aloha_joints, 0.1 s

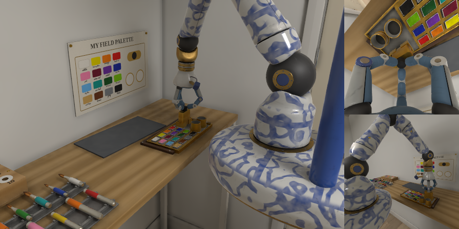R joints 6 32 -22 114 21 36 -66, 449 -174 70, 2 0 -100, 91 41 2, 19, tips 0 -18 131, 16 8 132, -15 9 131. Torso joints 531. Base. Camera -77 761 474, 49 -79 -37, -85 -53 1
[0.106, 0.564, -0.391, 1.988, 0.369, 0.633, -1.156, 0.14, 0.000, -0.018, 0.131, 0.016, 0.008, 0.132, -0.015, 0.009, 0.131, 0.531, 0.000, 0.000, 0.000]

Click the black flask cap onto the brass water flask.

[0.085, 0.518, -0.414, 1.988, 0.339, 0.677, -1.130, 0.19, 0.000, -0.024, 0.131, 0.020, 0.012, 0.132, -0.020, 0.012, 0.131, 0.531, 0.000, 0.000, 0.000]
